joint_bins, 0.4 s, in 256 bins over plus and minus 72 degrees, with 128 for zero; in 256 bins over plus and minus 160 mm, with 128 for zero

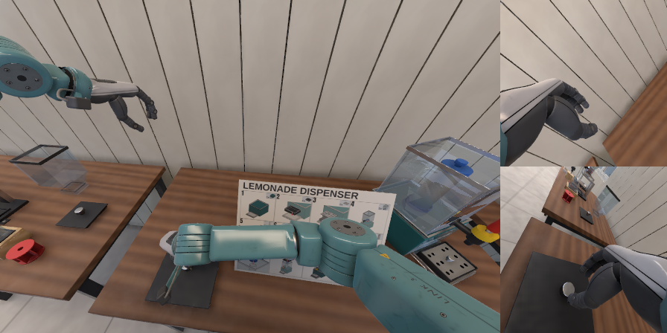R joints 66 -12 -92 89 34 -66 44, 327 228 94, 0 0 -100, 49 87 0, 47, tips 15 15 124, 21 77 125, 4 78 125. L joints 129 75 -104 108 83 -51 23, 552 344 403, 30 -8 -95, -92 24 -31, 35, tips 15 -22 124, 21 -72 125, 4 -72 126. Torso joints 299. Base. Head 6 40. Camera 156 10 604, 76 9 -65, 11 -99 0

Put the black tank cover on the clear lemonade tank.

118 129 127 121 120 134 123 126 128 128 128 128 128 128 128 128 128 128 128 128 128 128 128 128 92 128 128 128 128 128 128 128 128 128 128 128 128 128 128 128
